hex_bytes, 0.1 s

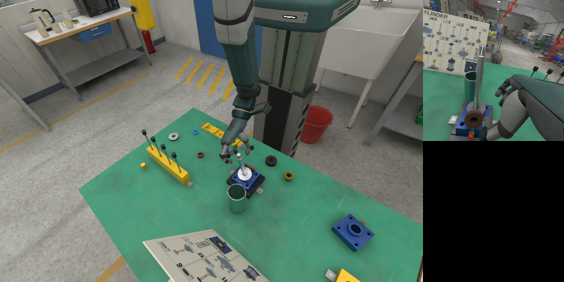R 37 544 422, 23 87 -43, -87 -1 -49, 34, tips 16 13 109, 15 81 110, 6 44 74. Base. Camera 645, -8 72 69, 99 11 0

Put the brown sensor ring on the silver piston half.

7FF8017F98047F5808A5E800800800800800800800800800800800800
